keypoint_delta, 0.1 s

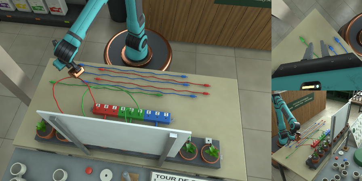R -409 905 664, -38 87 31, 62 -1 79, 25. Camera 1023, -2 87 48, 100 2 0

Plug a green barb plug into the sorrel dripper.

R450528524490498457463498472
